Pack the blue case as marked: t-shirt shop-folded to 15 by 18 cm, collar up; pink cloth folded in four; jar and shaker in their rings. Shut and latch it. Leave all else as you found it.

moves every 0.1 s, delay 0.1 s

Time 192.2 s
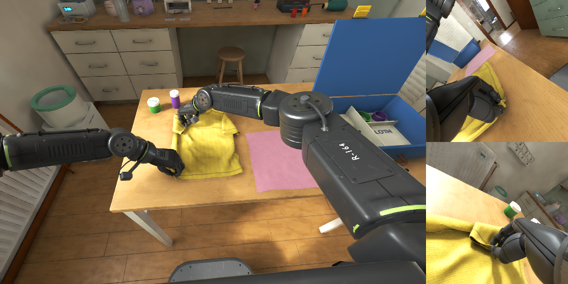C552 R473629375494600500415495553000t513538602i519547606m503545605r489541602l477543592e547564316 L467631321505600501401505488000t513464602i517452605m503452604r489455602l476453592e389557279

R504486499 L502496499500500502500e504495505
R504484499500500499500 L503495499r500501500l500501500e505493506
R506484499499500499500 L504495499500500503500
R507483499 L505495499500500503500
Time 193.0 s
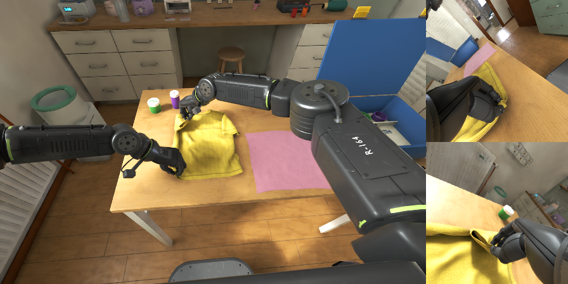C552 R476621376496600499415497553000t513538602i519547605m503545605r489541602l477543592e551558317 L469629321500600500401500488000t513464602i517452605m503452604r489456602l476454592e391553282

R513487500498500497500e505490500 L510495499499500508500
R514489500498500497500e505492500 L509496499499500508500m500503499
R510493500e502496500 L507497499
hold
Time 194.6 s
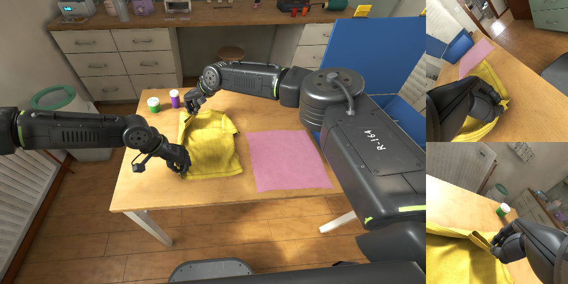C552 R481615376500600496415502553000t513538602i519547605m503545605r489541602l477543592e554553317 L472627321489599498401489488000t513464602i517452605m503452604r489456602l476454592e397548288

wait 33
R506498499500500499500 L504498499500500503500
R511497500499500498500 L508498499500500506500
R515497501498500497500 L510498499500500509500e520487515
R516499501498500497500 L511498500500500509500
R516501501498500497500 L510498500499500509500
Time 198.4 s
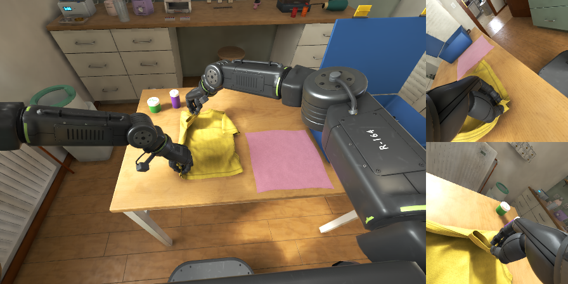C552 R484614377502600495415504553000t513538602i519547605m503545605r489541602l477543592e555552317 L474627321484599498402484488000t513464602i517452605m503452604r489456602l476454592e400546290

R515504501498500497500 L510499500499500509500
R514506501498500497500 L509500499499500508500
R513509501498500497500 L509501500500500508500
R512510500499500497500 L508501500500500507500
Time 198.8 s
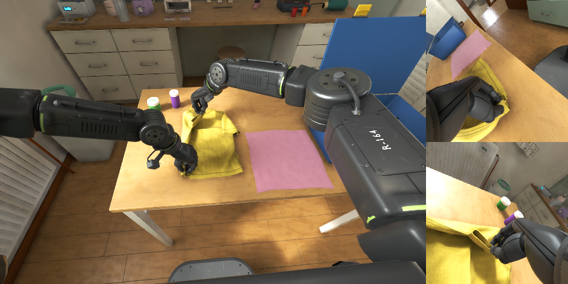C552 R488615377505600492416508553000t513538602i519547605m503545605r489541602l477543592e556553317 L477626321474596497404474488000t513464602i517452605m503452604r489456602l476454592e407542295

R511511500499500497500 L507502500500500506500
R510512500 L506502499499500505500
R508513500499500498500 L505503499499500504500
R506514499 L505503499500500503500
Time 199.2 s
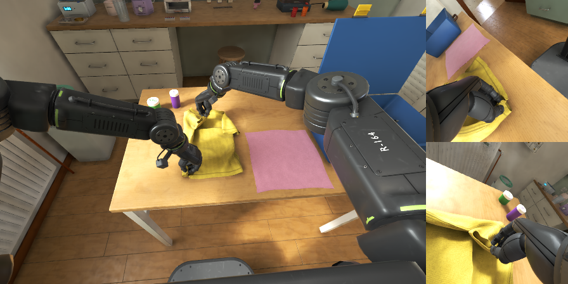C552 R492619378508599491416512553000t513538602i519547605m503545605r489541602l477543592e557555317 L479627322467594496407466488000t513464602i517452605m503452604r489456602l476454592e412541298

R505514499 L504503499500500503500
R504513499500500499500 L503502499
R503512499 L502502499
R501511499 L501502499500500501500
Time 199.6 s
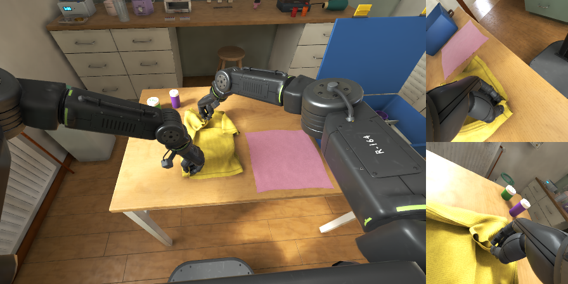C552 R494624378509599490416513553000t513538602i519547605m503545605r489541602l477543592e556558316 L480628322463593495408463489000t513465602i517452605m503452604r489456602l476454592e415541299

R501510498 L500503499
hold
hold
R500500499
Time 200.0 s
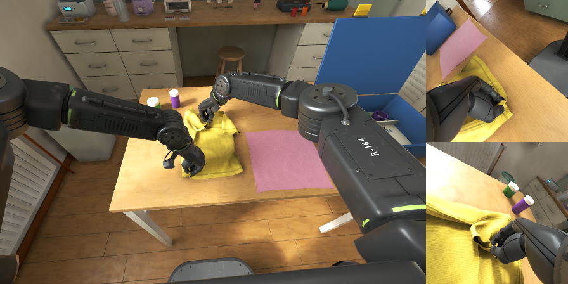C552 R495628378510599490416514553000t513538602i519547605m503545605r489541602l477543592e556560316 L480629322463593495408462489000t513465602i517452605m503452604r489456602l476454592e416542300

hold
hold
hold
hold
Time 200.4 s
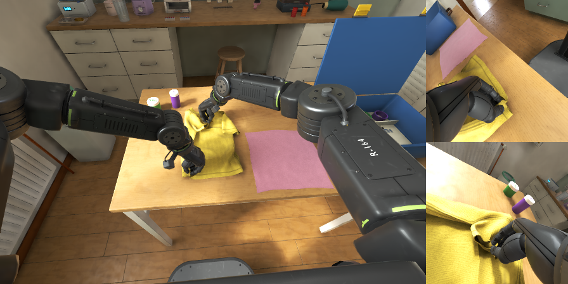C552 R494628378510599490416514553000t513538602i519547605m503545605r489541602l477543592e555560316 L480629322463593495408462489000t513465602i517452605m503452604r489456602l476454592e416542300

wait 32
R501499498t501510496i498491496r500501500 L501499499501500497500
R502498497500500501500t500503499i499495498m501500499r500504500l500504500 L502498499501500493500
R503498497t500495502i499501500m501504501r500507500l500506500e503497499 L503498498501500491500t501495499i500504499m501501500r500498500l500498500
R503498497501500501500t500491503i500502500m500505501r500507500l500507500 L504498498501500490500t500503501i500499500m500498500r500494500l500495500
R503499497501500501500t500488502i500505500m500507501r500508500l500509500 L503498498501500490500t500509502i500496501m500495501r500492500l500493500
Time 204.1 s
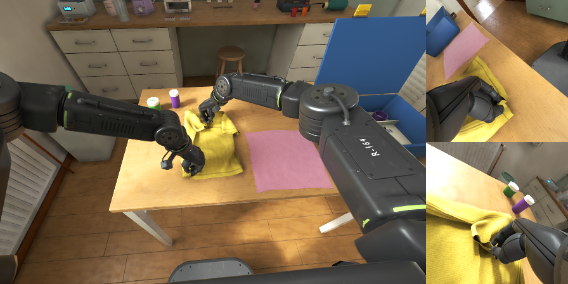C552 R495628378509599490416513553000t513537602i518548605m503546605r489544602l477546592e556560316 L481629322468595496406468488000t513465602i517452605m503452605r489456602l476454592e413543299

R503499497501500501500t500493501i500503500m500503500r500504500l500505500 L503498499501500489500t499509502m500496501l501495500
R504498497501500502500t500494500i500505500m500504500r500505500l500506500 L503498499501500489500t499510501i500494500m500495500r500493500l500494500
Rt500497500i500503500 L503499498501500490500t500505500i500496500l500495500
R503499497r500503500 L503499498501500492500t500503500r500497500
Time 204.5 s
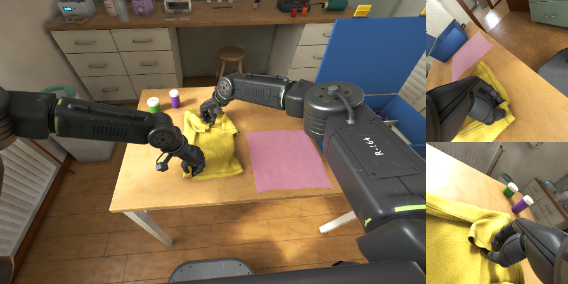C552 R496628378508599491416511553013t513526605i518552605m503552605r489552602l477554592e558559316 L482629322480598497403479488014t512474605i517447605m503447605r489447602l477447592e408546296

R504499497 L501499499501500494500e495502497
R506499496 L501499499501500495500
R508499495 L501498499501500494500
R511499494 L502498498501500493500
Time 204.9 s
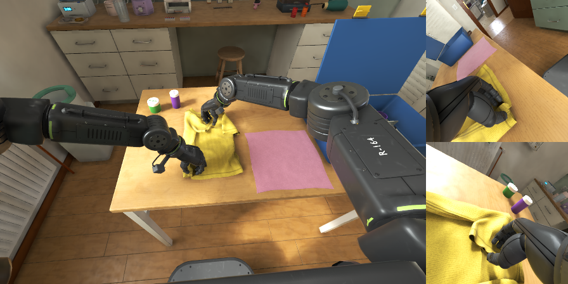C552 R497628377507599491416511553017t513524605i518554605m503554605r489555602l477557592e561559316 L483629322488599499401488488019t512477604i517445605m503445605r489444602l477443592e406547295

R513499493 L504498499501500491500
R514499493 L506498499501500490500
R513498493 L508499500501500490500
R512494495 L510499500501500491500
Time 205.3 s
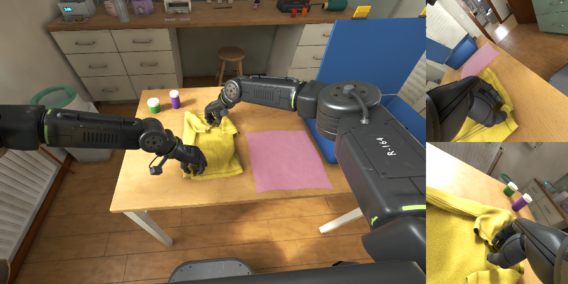C552 R501628375507599491416510553017t513524605i518554605m503554605r489555602l477557592e565558316 L484628322497600500401497488019t512477605i517445605m503445605r489444602l477443592e403550293

R510489495 L513500500501500493500
R508486495500499500500 L517498500
R507485495i500501500m500501500r500501500 L519497500
R508486495501498501500 L517490501500499499500
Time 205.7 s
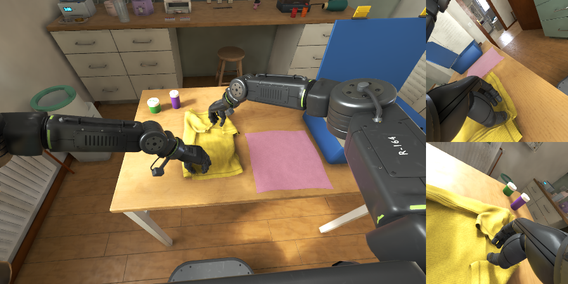C552 R504626374507599492416510553017t513524605i518554605m503554605r489555602l477557592e570556315 L489628322506600501401506488019t512477605i517445605m503445605r489444602l477443592e403554293

R508487494502497502500t500499500i500501500l500501499 L513485502500498499500m500499500l500499500
R509488493502496502500 L507482502500495500500
R509488492502495502500t500499500i500501500m500501500r500501500 L503482503500493500500t500501500i500499500r500499500
R510488491502495502500t500499500l500501500 L500484504500491500500e500481500
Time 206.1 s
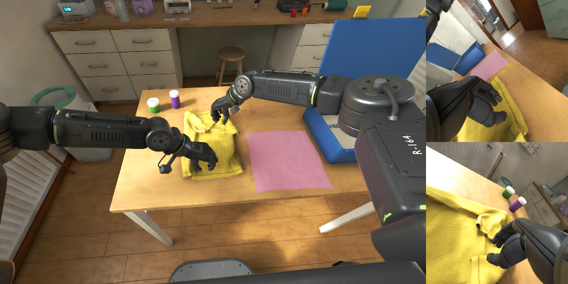C552 R507621373506600494414508550019t513524605i518555605m503555606r489556602l477557591e574554314 L493625323507600501401507486019t512477605i517445605m503445605r489444602l476442592e405551295

R510489491502495502500t500499500i500501500m500501500r500501500 L498485505500490500500i500499500m500499500r500499500l500499500
R510490490502496502500t500499500l500501500 L497486506500489500500t500501500
R510490490502496502500t500499500i500501500m500501500r500501500l500501500 L496486507500489500500i500499500m500499500r500499500l500499500
R510491489502496502500t500499500 L494488508501489500500
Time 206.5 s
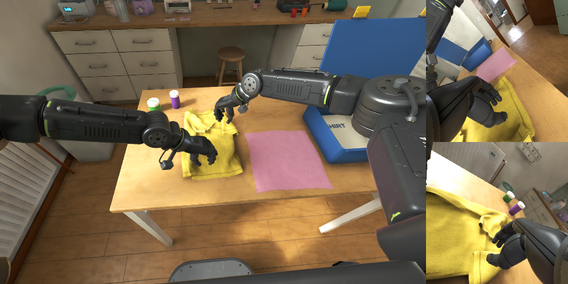C552 R510618370504600496411505546021t512523605i518556605m503556606r489557602l477558591e580553312 L493619325506600501403507475021t512478605i517444605m503444605r489443602l476442592e405545294

R510492488502496502500t500499500i500501500m500501500r500501500l500501500 L492489508501490500500t500501500m500499500r500499500l500499500
R510493489502496502500e514497494 L491491508500491500500
R509494490501496502500 L491493507500492500500
R507496492 L492496506500494500500
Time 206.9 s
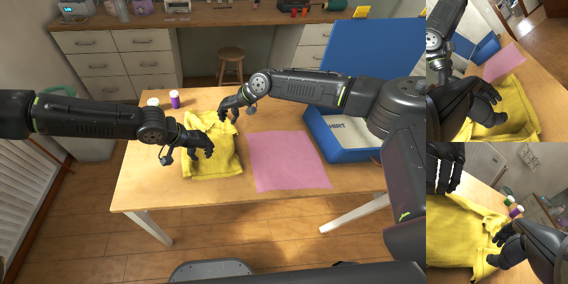C552 R513615367501600499409502541023t512522604i518557605m503557606r489558602l477559591e586551309 L490616328506600503407507463023t512478604i517443605m503443605r489442602l476441592e404542293

R504497494500498501500 L494497504500496500500
R502498496
hold
hold
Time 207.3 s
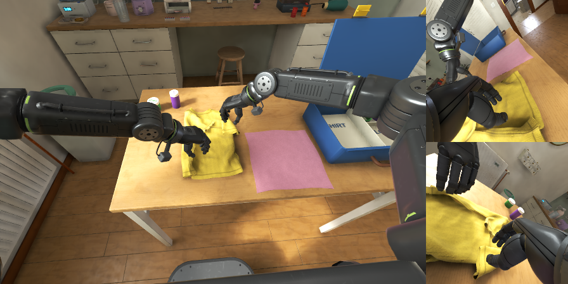C552 R515614365500600500408500539023t512522604i518557605m503557606r489558602l477559591e589550308 L488614330506600503409507458023t512479604i517443605m503443605r489442602l476441592e402542292

hold
R501499498
R502499496501499500500t500499500
R504499494501498500500 L500499499501499500500
R506499491501497500500 L500499501500498500500
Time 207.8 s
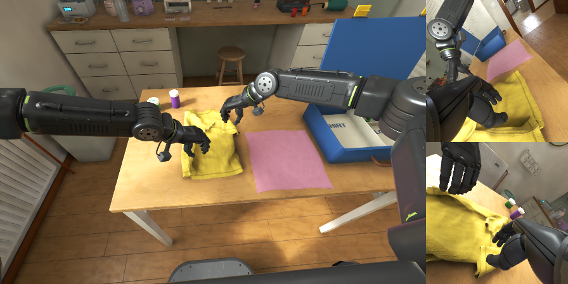C552 R516614364500600500408500538023t512521604i518557605m503557606r489558602l477559591e590550308 L488614330506600503410507458023t512479604i517443605m503443605r489442602l476441592e402542292

R508500488500495501500 L500499503500496500500
R509500485500494501500i500501500m500501500r500501500l500501500 L500499505500495500500
R510500483500493501500 L500498506500493500500
R510499480500493501500 L500498508500491501500e504499503
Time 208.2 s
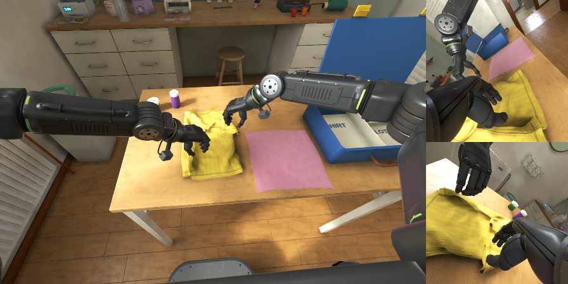C552 R518614361499600501406499533024t512521604i518558605m503558606r489558602l477560591e593551306 L488614332506600503411507454023t512479604i517443605m503443605r489442602l476441592e402542292

R511499479500492501500 L500497511500489501500e506499504
R510499479500492501500t500499500l500501500 L501497513500488501500
R509500479500491501500 L502498514500487501500
R508499480500492501500i500501500m500501500r500501500 L502498515500486500500
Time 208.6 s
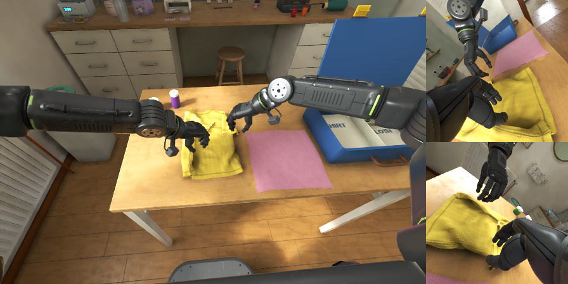C552 R522614354498600501403498524025t512521604i518558605m503558606r489559602l477561591e598552302 L488613336505600503418505443023t512479604i517443605m503443605r489442602l476441592e403542293

R507499480500492501500 L503499514500486500500
R505499479500492501500 L504499514500486500500
R504500478500492501500e508500493 L504499514500486501500
R502501478500493500500 L504499514500486501500
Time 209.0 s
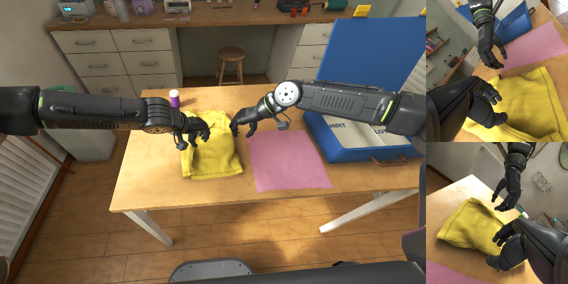C552 R524614348497600501401496515026t512520604i518559605m503559606r489560602l477561591e603553299 L489613341504600503428505431023t512479604i517443605m503443605r489442602l476441592e406544295

R501502477500494500500 L505499514500486501500
R499503476499495500500 L505499514500486501500
R498505475499495501500 L506499514500486500500
R498507474499495501500 L507500514500486500500
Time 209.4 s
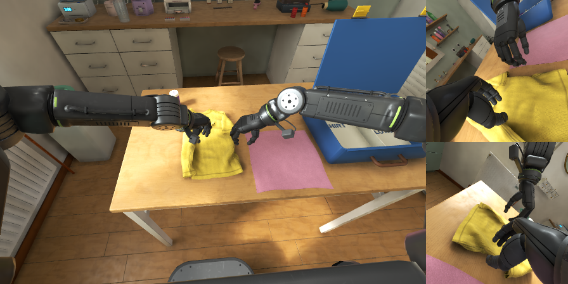C552 R525615340496600501400496508026t512520604i518559605m503559606r489560602l477561591e605553296 L491613346502600503440503420023t512479604i517443605m503443605r489442602l476441592e409546297

R497509474500495501500 L510500514500486500500
R496510475500495500500 L513501516500486501500e523503511
R496511477500495500500 L517502517500487501500e530503513
R496512479500495500500e501503499 L521504518499487500500e533504513
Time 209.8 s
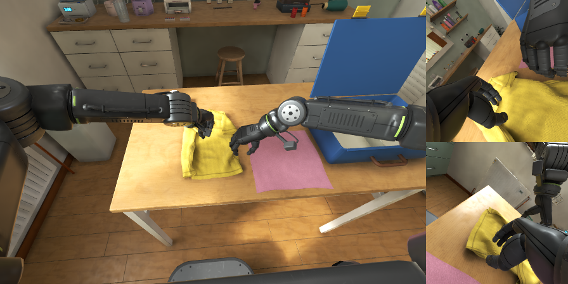C552 R524618332495600500400495502026t512520604i518559605m503559606r489560602l477561591e608555294 L494614352501600502454503411023t512479604i517443605m503443605r489442602l476441592e415548300

R497513482500495500500 L524505518499486500500
R497512486500495501500 L525506518500486500500
R498513490500496501500 L526506517500486500500
R498515494 L526507517500486500500
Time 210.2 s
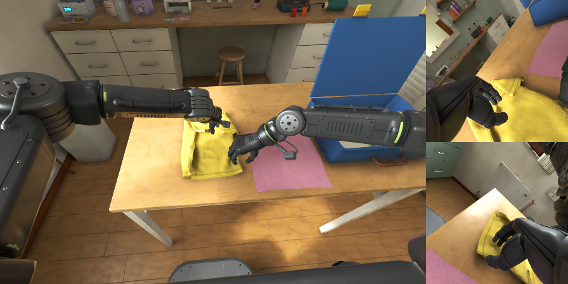C552 R523622327495600500400495497026t512520604i518559605m503559606r489560602l477561591e608555293 L502615358501600501469501405023t512479604i517443605m503443605r489442602l476441592e426549305

R499516497500498500500 L525509516500486500500
R499517498 L522510515500486501500
R499515499 L519511512501486500500
R499513499 L517511509501486500500
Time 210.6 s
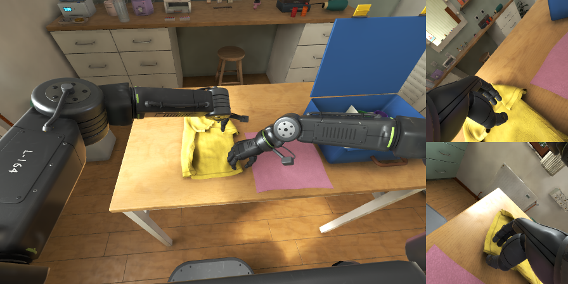C552 R523628326495600500400495495026t512520604i518559605m503559606r489560602l477561591e607558294 L510618364500600500485500401023t512479604i517443605m503443605r489442602l476441592e439553307

R499509499 L512512506501487500500
R499506499 L507513504500489500500
L503515502500492500500e515519498
R499501499 L501517500e506524496
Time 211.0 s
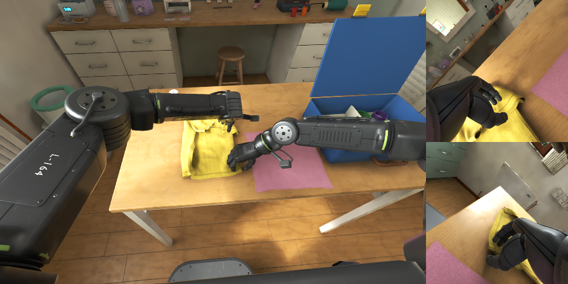C552 R522631326495600500400495494026t512520604i518559605m503559606r489560602l477561591e606560294 L514623366500600500499500400023t512479604i517443605m503443605r489442602l476441592e449557307

L500517499e503523496
Rt501499500 L499516499e501520496
L499512499e502517497
L499509499e501514497
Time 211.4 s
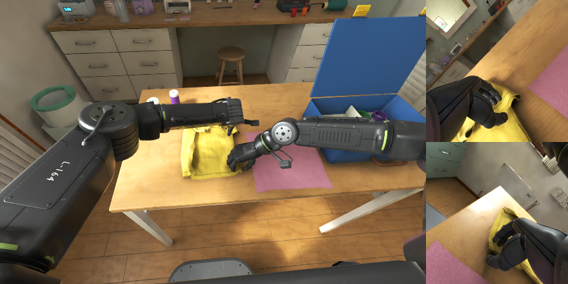C552 R522631326495600500400495494027t512520604i518559605m503559605r489560602l477561591e606560294 L514629367500600500502500400023t512479604i517443605m503443605r489442602l476441592e451564307

Le501509498
Rm500500499
hold
hold
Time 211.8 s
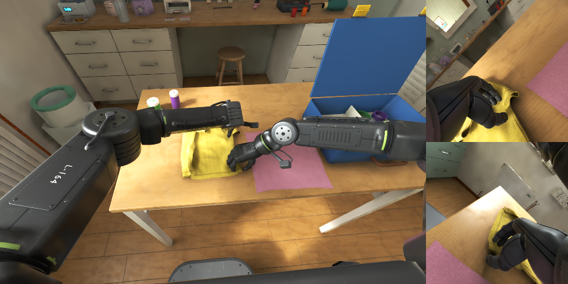C552 R522631326495600500400495494027t512520604i518559605m503559605r489560602l477561591e606560294 L514630367500600500502500400023t512479604i517443605m503443605r489442602l476441592e451567306

Li500499500
Rm500500501
L498500499
hold
Rt501499501 L498500499
Lm500500501
hold
Rt501498500 Li501499500
hold
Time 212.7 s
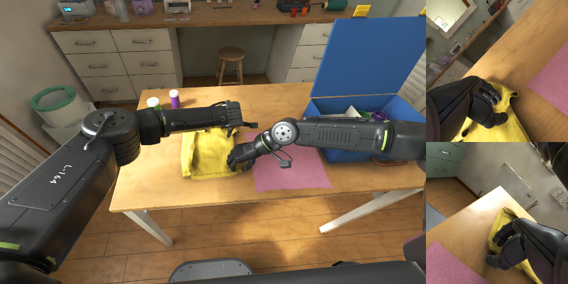C552 R522631326495600500400495494027t512520605i518559605m503559605r489560602l477561591e606560294 L514630367500600500502500400023t512479604i518442605m503443606r489442602l476441592e450567306

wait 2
Rt501502500i500498500m500499500r500495500l500495500 L499500498t501497499i499500500m500501499r500504500l501504500
R498500499t501509498i500495499m500497499r500494500l500494500 Lt501490498i499504499m500503499r500506500l501506500
Rt501514497i500493499m500496499 L499500497t502484496i499507499m500505499
R496500499t501517496i500492498m500495499r500497500l500497500 L499500497t501485495i500508498m500505499
Rt501510497r500497500l500498500 L499500496t501489496i500507498m500504499r500502500l500502500
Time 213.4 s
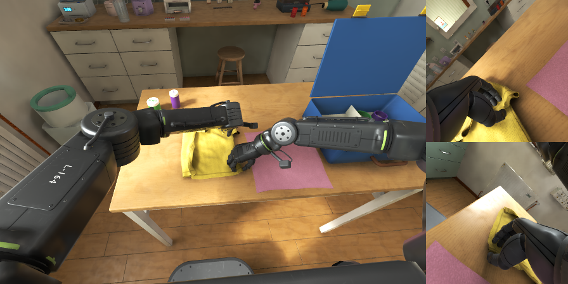C552 R522631326495600500400495494016t513527603i518555605m503556605r489554602l477556591e606560294 L514630366500600500502500400012t513470603i517446604m503446605r489447602l477446592e450567306

R496499498t501508497i500494498m500496499r500496500l500497500 L499499496t500494498i500505499m500504499r500503500l500502500
Rt500506498i499495499m500496499l500496500 L499499496l500502500
R496499499r500497500 Lt500496499i500504499r500502500l500502500
Ri500495499m500497500 L499499497t500495499i500505499m500502500r500502500l500502500
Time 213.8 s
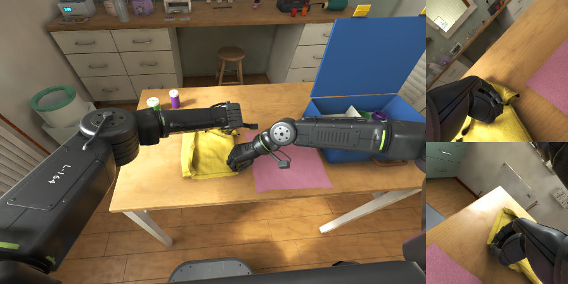C552 R521631326495600500400495494001t514537600i518550604m503552604r489550603l477552591e606560295 L514630365500600500502500400000t514462600i517450604m503450603r489450602l477448592e449567306

R496499499t501506498i500494499m500497500r500498500l500498500 L499500497i500506499m500502500r500502500l500502500
Rr500498500 L499500497t500494498m500503500r500502500l500502500
Rt501507497i500493498m500497499l500498500 Li499507498r500502500l500502500
R499500499t501508497m500497499r500498500l500498500 Lt500493497i499508497m500503499r500502500l500502500
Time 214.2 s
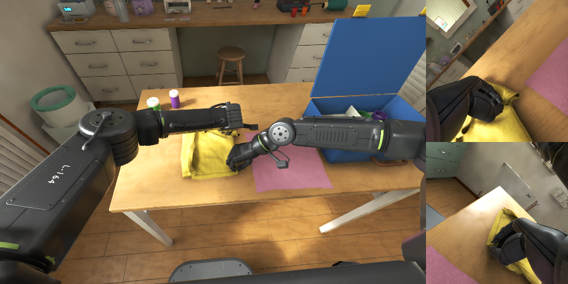C552 R520631326495600500400495495000t514537601i517549604m503550604r489548603l477549591e605561295 L514630365500600500502500400000t514462601i518450605m503452604r489452602l477451592e449567306

Lt500492497r500502500l500502500
Lm501503499
Rt500509497i499492498m501497499r500499500l500499500
Lr500501500
Ri499492497m500496499r500499500 Lm500503499
Rt501510496i499491497m500496499r500498500l500499500
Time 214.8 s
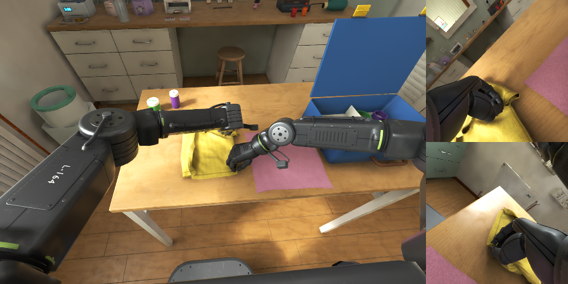C552 R520631326495600500400495494000t514537602i517549605m503548604r489545603l477547591e605561295 L514631365500600500502500400000t514461601i517450605m504453604r489455602l477453592e449567306

hold
Rl500499500
R498500499t501511496
Rm500496499
Rl499499500
Ri500490496r500499499 Ll500501500
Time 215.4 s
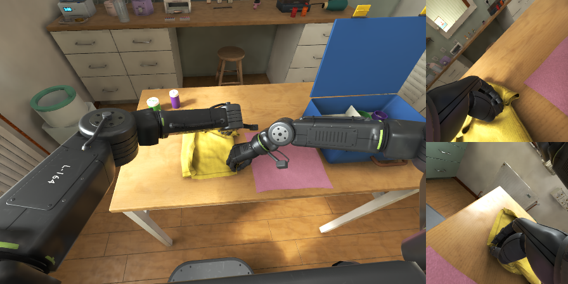C552 R520631326494600500400495495000t514537602i517549605m503548605r489544603l477546591e605561296 L514631365500600500502500400000t514461601i517450605m504453604r489455602l477453592e449567306

Rt501512495m500495498l500499500
Ri500489496
hold
Rl500499500
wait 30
L499498499500501500500
L499497500
L499494501500502500500
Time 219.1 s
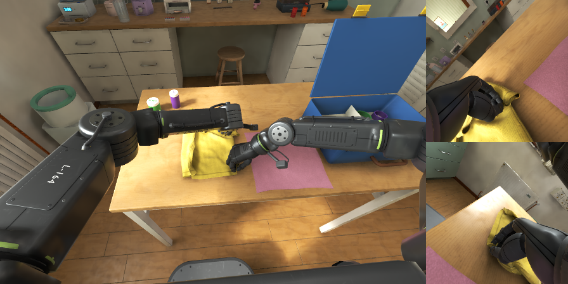C552 R520631326494600500400494494000t514537602i518549605m503547605r489543602l477544591e605561296 L514630365500600500501500400000t514461601i517450605m504453604r489455602l477454592e449567306

L499492502500503500500
L500489503500504500500m500503499
L500486504500505500500
R499499499 L499484505500506500500
